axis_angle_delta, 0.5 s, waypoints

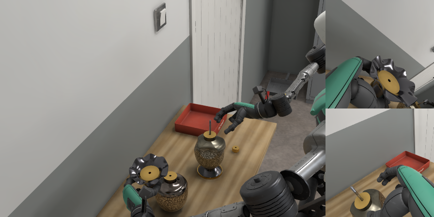R 440 -89 195, 59 53 -60, 66 -75 -1, 66, tips 15 6 125, 23 87 125, 7 87 125, -10 41 66, -21 39 60. L 520 330 249, -8 -98 -17, -100 8 0, 39, tips 15 -19 124, 23 -71 126, 7 -74 125, -10 -43 56, -22 -42 51. Base. Camera 37 1178 1094, 38 -76 -53, -90 -42 -5

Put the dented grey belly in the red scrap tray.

right position: 0.3 0.3 -0.1; rotation: -0.98 -0.20 0.08 0.2; gripper: 6.6; thumb: 0.1 0.0 0.0; index: 0.0 0.1 0.0; middle: 0.0 0.0 0.0; little: 0.0 0.0 0.0
left position: -0.1 -0.1 0.1; gripper: 2.5; thumb: 0.3 -2.9 -0.8; index: -0.1 1.3 -0.3; middle: 0.0 1.5 -0.4; ring: 0.0 0.1 0.0; little: 0.1 0.1 0.1
base: 0.0 0.0 0.0
